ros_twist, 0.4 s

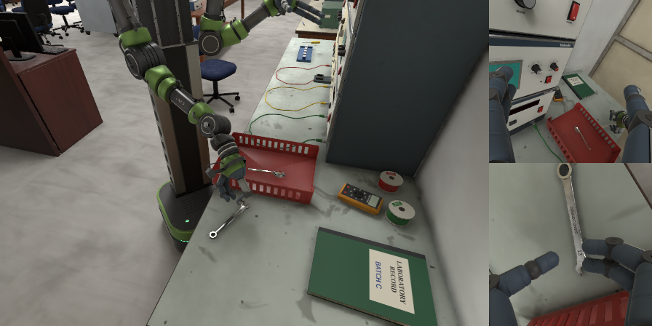R 681 -85 55, 34 -14 -93, -92 -24 -30, 24, tips 0 -21 129, 12 20 130, -12 20 130. L 386 348 472, 98 -3 -18, 2 -96 28, 126, tips 0 75 145, 12 -74 147, -12 -74 147. Camera 1170 -328 664, -67 38 -64, 49 87 0

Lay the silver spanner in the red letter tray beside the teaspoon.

right_twist: {linear: {x: 0.002, y: -0.002, z: -0.002}, angular: {x: -0.01, y: 0.01, z: 0.02}}
right_gripper: {position: 0.024}
right_thumb: {thumb_x: 0.000, thumb_y: 0.000, thumb_z: 0.000}
right_index: {index_x: 0.000, index_y: 0.000, index_z: 0.000}
right_middle: {middle_x: 0.000, middle_y: 0.000, middle_z: 0.000}
left_twist: {linear: {x: 0.000, y: 0.000, z: 0.000}, angular: {x: 0.00, y: 0.00, z: 0.00}}
left_gripper: {position: 0.126}
left_thumb: {thumb_x: 0.000, thumb_y: 0.000, thumb_z: 0.000}
left_index: {index_x: 0.000, index_y: 0.000, index_z: 0.000}
left_middle: {middle_x: 0.000, middle_y: 0.000, middle_z: 0.000}
